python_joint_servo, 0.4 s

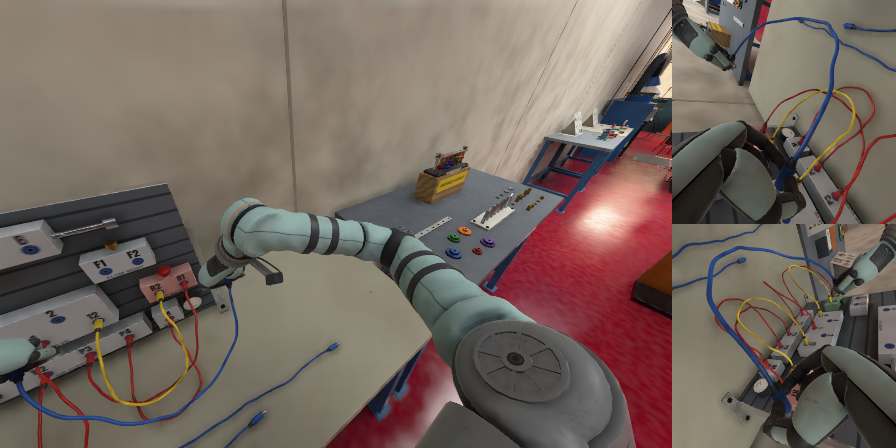R joints 63 45 -43 116 87 -96 11, 492 -81 258, 46 -26 -85, 21 96 -18, 3, tips 15 27 90, 16 48 92, 6 37 55. L joints 64 74 -51 119 95 -69 -9, 492 209 256, 45 25 -86, -21 96 17, 3, tips 15 -27 90, 15 -49 92, 6 -37 55. Torso joints 291. Base. Head -38 31. Camera 109 -51 638, 63 -52 -57, -61 -79 5
right.servo_j([1.106, 0.788, -0.756, 2.022, 1.512, -1.674, 0.200])
right.gripper.move(0.003)
right.move_thumb(0.015, 0.027, 0.090)
right.move_index(0.016, 0.048, 0.092)
right.move_middle(0.006, 0.037, 0.055)
left.servo_j([1.113, 1.289, -0.896, 2.083, 1.651, -1.203, -0.152])
left.gripper.move(0.003)
left.move_thumb(0.015, -0.027, 0.090)
left.move_index(0.015, -0.049, 0.092)
left.move_middle(0.006, -0.037, 0.055)
torso.move(0.291)
base.move(0.000, 0.000, 0.000)
head.move(-0.656, 0.541)

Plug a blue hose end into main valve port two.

right.servo_j([1.100, 0.798, -0.751, 2.035, 1.514, -1.673, 0.203])
right.gripper.move(0.000)
right.move_thumb(0.015, 0.030, 0.089)
right.move_index(0.016, 0.045, 0.090)
right.move_middle(0.005, 0.037, 0.055)
left.servo_j([1.118, 1.288, -0.897, 2.094, 1.646, -1.210, -0.136])
left.gripper.move(0.000)
left.move_thumb(0.016, -0.031, 0.088)
left.move_index(0.016, -0.045, 0.090)
base.move(0.026, 0.032, 0.000)
